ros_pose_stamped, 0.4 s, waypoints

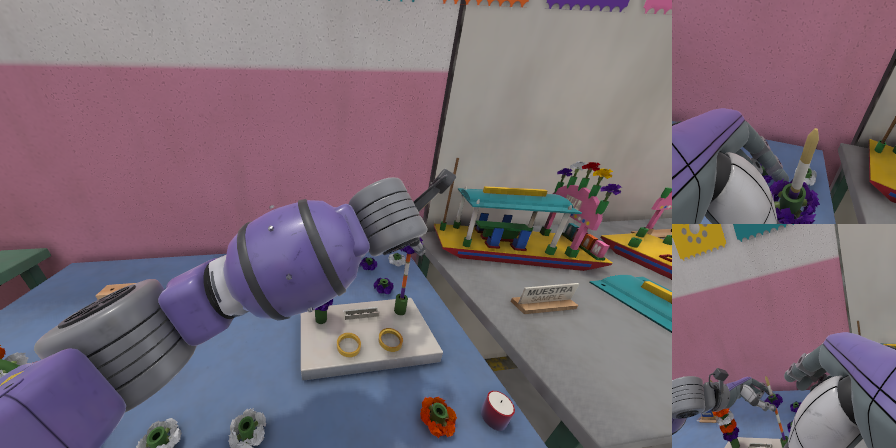R 311 -366 409, 17 76 -63, 98 -5 21, 96, tips 15 -12 123, 21 106 124, 4 106 125, -13 107 122. L 601 -193 211, 26 -66 -71, -94 -35 -2, 26, tips 15 -18 124, 16 -73 125, 7 -44 65, -10 -42 58. Base. Head -6 26. Camera 212 -10 447, 90 -9 -43, -10 -99 0
right_pose: {position: {x: 0.3108, y: -0.3658, z: 0.4087}, orientation: {x: -0.623, y: -0.652, z: -0.370, w: 0.222}}
right_gripper: {position: 0.0960}
right_thumb: {thumb_x: 0.0150, thumb_y: -0.0121, thumb_z: 0.1231}
right_index: {index_x: 0.0211, index_y: 0.1057, index_z: 0.1242}
right_middle: {middle_x: 0.0040, middle_y: 0.1063, middle_z: 0.1253}
right_ring: {ring_x: -0.0125, ring_y: 0.1067, ring_z: 0.1216}
left_pose: {position: {x: 0.6007, y: -0.1929, z: 0.2114}, orientation: {x: 0.757, y: -0.531, z: 0.318, w: 0.212}}
left_gripper: {position: 0.0259}
left_thumb: {thumb_x: 0.0152, thumb_y: -0.0178, thumb_z: 0.1242}
left_index: {index_x: 0.0156, index_y: -0.0729, index_z: 0.1253}
left_middle: {middle_x: 0.0067, middle_y: -0.0444, middle_z: 0.0648}
left_ring: {ring_x: -0.0098, ring_y: -0.0420, ring_z: 0.0578}
base: {forward: 0.0000, left: 0.0000, turn_left: 0.000}
head: {pan: -0.105, tilt: 0.449}

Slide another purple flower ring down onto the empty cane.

right_pose: {position: {x: 0.3108, y: -0.3659, z: 0.4088}, orientation: {x: -0.623, y: -0.652, z: -0.370, w: 0.223}}
right_thumb: {thumb_x: 0.0149, thumb_y: -0.0120, thumb_z: 0.1231}
left_pose: {position: {x: 0.6009, y: -0.1934, z: 0.1180}, orientation: {x: 0.757, y: -0.531, z: 0.318, w: 0.212}}
left_gripper: {position: 0.0112}
left_thumb: {thumb_x: 0.0167, thumb_y: -0.0223, thumb_z: 0.1237}
left_index: {index_x: 0.0156, index_y: -0.0684, index_z: 0.1248}
left_middle: {middle_x: 0.0067, middle_y: -0.0445, middle_z: 0.0648}
left_ring: {ring_x: -0.0097, ring_y: -0.0412, ring_z: 0.0584}
base: {forward: 0.0000, left: 0.0002, turn_left: 0.000}
head: {pan: -0.104, tilt: 0.451}
